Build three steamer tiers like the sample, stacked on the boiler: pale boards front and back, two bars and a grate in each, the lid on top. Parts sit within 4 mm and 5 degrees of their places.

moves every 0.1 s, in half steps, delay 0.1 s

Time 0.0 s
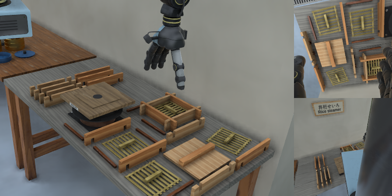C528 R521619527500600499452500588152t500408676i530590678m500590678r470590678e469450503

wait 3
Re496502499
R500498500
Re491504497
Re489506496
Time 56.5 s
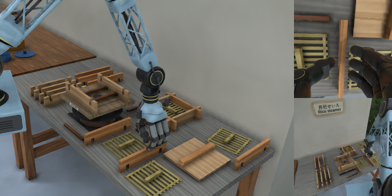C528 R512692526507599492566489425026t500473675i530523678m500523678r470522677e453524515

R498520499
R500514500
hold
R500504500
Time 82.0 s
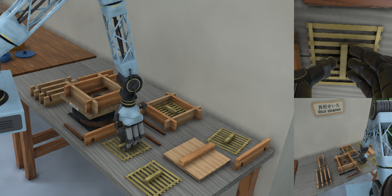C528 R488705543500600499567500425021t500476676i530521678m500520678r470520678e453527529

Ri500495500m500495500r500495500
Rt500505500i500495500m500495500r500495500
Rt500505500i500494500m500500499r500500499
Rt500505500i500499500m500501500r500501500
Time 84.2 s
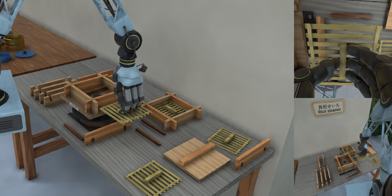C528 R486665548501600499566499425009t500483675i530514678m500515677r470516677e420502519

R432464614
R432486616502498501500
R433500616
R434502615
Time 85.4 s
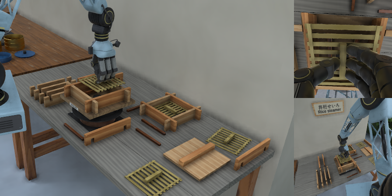C528 R456659600501600499567499426009t500483675i530514678m500515677r470516677e410503539

hold
hold
R491504490500502500500
R483508481
R478510477500504500500
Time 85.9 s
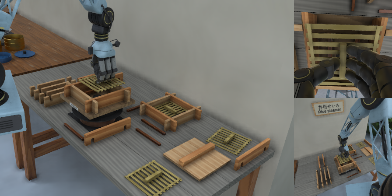C528 R455659599501600500567499425009t500483675i530514678m500515677r470516677e410503539

R483508483
R489510490499502502500
R495510496
R500516500
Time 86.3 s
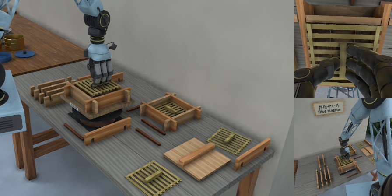C528 R451661596501600500565499424009t500483675i530514678m500515677r470516677e408502538

R500524500
R500532500
R499538497
R501532498
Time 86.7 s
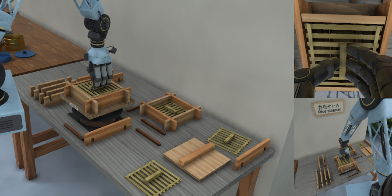C528 R451666596500600499565499424009t500483675i530514678m500515677r470516677e411504541

R501524498
R500512500
hold
hold
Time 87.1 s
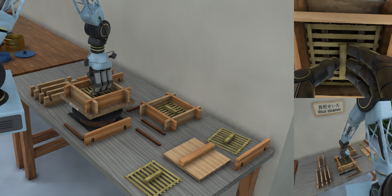C528 R451671596500600499565499424009t500483675i530514678m500515677r470516677e414506544

hold
Rt500506498i500496499m500498499r500497499
Rt500501500i500499500m500499500r500499500
Rt500499500i500501500m500501500r500501500
hold
Rt500499500i500501500m500501500r500501500
Rt500499500i500502500m500502500r500502500
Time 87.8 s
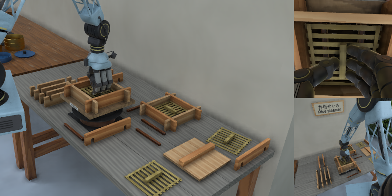C528 R451671596500600499565499424013t500481675i530516678m500517678r470518678e414506544

Rt500497500i500503500m500503500r500503500
Ri500503500m500502500
Rt500497500r500501500
hold
R500492500t500498500
R499478502i500501500
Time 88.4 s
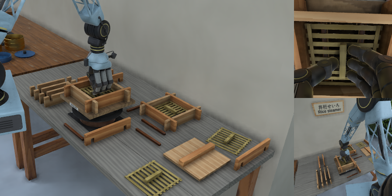C528 R451671596500600499565499424017t500478675i530518678m500519678r470520678e414506544

R488452517i500503500m500501500
R469424540499500497500i500502500r500501500
R446422570m500501500
R426446595497498497500m500501500e458492517
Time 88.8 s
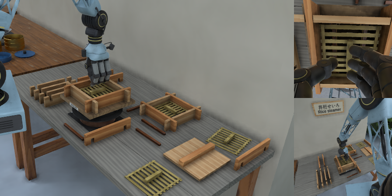C528 R447660601501600499565499424019t500477675i530520678m500520678r470520678e407502541

R415476608496498499500
R411492613496500499500
R408500612496500499500
R409502612497500497500
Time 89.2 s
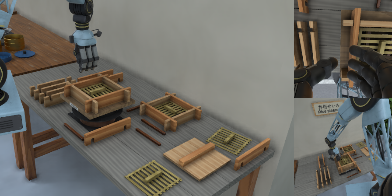C528 R430654622503600497565495424020t500477675i530521678m500520678r470521678e400503547

R412518611497498497500
R410540610
R413570609498500499500
R413590607499500497500e483578615
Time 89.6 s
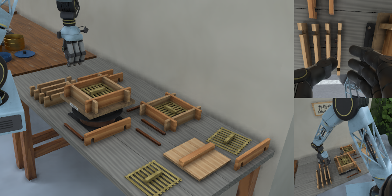C528 R412660645505600494566492425020t500477675i530521678m500521678r470521678e395510564

R417602604499498497500
R419604598499498497500
R433588582499500497500
R455558556
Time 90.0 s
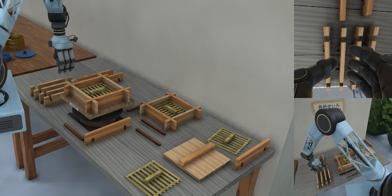C528 R395680666507599491566489426020t500477675i530521678m500521678r470521678e390527588

R479528529
hold
hold
R503500499
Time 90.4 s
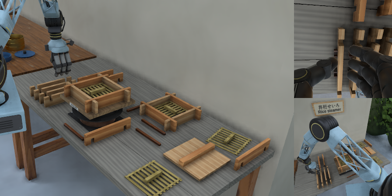C528 R391686672507599491566488425020t500477675i530521678m500521678r470521678e386536596

hold
hold
hold
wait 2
R486514486
